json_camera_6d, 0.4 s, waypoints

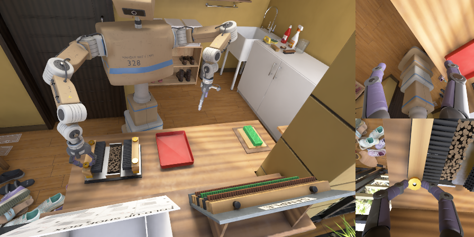R -429 214 855, -8 73 68, 97 -11 24, 23, tips 0 -21 146, 0 19 146. L 163 -109 1176, -8 73 68, -37 61 -70, 126, tips 0 75 146, 0 -74 147. Base. Camera 1689, 8 -73 -68
{"right": {"position": [-0.429, 0.214, 0.855], "rotation": [-0.247, -0.677, 0.693, 0.965, -0.110, 0.237], "gripper": 0.023, "thumb": [0.000, -0.021, 0.146], "index": [0.000, 0.019, 0.146]}, "left": {"position": [0.163, -0.109, 1.176], "rotation": [0.924, 0.310, -0.226, -0.375, 0.607, -0.700], "gripper": 0.126, "thumb": [0.000, 0.075, 0.146], "index": [0.000, -0.074, 0.147]}, "base": [0.000, 0.000, 0.000]}

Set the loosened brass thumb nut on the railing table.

{"right": {"position": [-0.429, 0.213, 0.855], "rotation": [-0.937, -0.287, 0.200, 0.340, -0.616, 0.710], "gripper": 0.008, "thumb": [0.000, -0.008, 0.142], "index": [0.000, 0.001, 0.140]}, "left": {"position": [0.163, -0.109, 1.176], "rotation": [0.924, 0.310, -0.226, -0.375, 0.607, -0.700], "gripper": 0.126, "thumb": [0.000, 0.075, 0.146], "index": [0.000, -0.074, 0.147]}, "base": [0.000, 0.000, 0.000]}
